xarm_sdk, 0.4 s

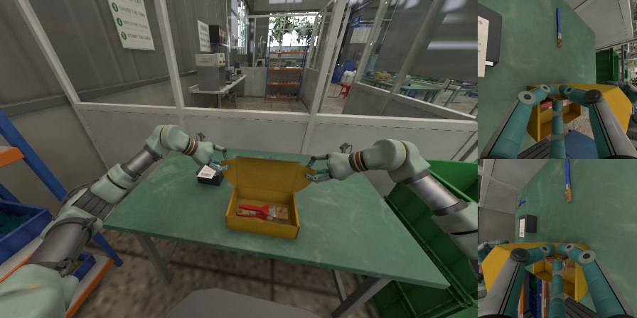R 637 -153 194, 43 64 -64, -43 -47 -77, 7, tips 0 -13 146, 7 4 147, -13 7 147. L 632 173 196, 45 -63 -63, 44 -46 77, 7, tips 0 12 147, 7 -4 147, -13 -8 147. Base. Camera 115 17 560, 83 16 -54, 19 -98 0
right.set_servo_cartesian([636.7, -152.7, 194.4, -129.8, 4.0, -37.6])
right.set_gripper_position(44)
right.move_thumb(0.0, -12.5, 146.4)
right.move_index(6.6, 3.6, 147.5)
right.move_middle(-13.0, 7.3, 146.5)
left.set_servo_cartesian([631.9, 173.2, 195.5, 129.4, 4.0, 39.3])
left.set_gripper_position(43)
left.move_thumb(0.0, 11.6, 147.1)
left.move_index(6.8, -3.9, 147.2)
left.move_middle(-13.2, -7.7, 146.5)
base.move(0.0, 0.0, 0.0)

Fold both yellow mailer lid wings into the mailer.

right.set_servo_cartesian([621.6, -150.2, 194.1, -130.2, 11.2, -47.5])
right.set_gripper_position(0)
right.move_thumb(0.0, -8.5, 144.4)
right.move_index(3.5, 2.4, 144.2)
right.move_middle(-6.9, 4.0, 143.9)
left.set_servo_cartesian([617.1, 170.6, 195.5, 130.5, 11.1, 49.3])
left.set_gripper_position(0)
left.move_thumb(0.0, 5.6, 144.1)
left.move_index(1.9, -0.9, 143.2)
left.move_middle(-8.1, -4.6, 144.4)
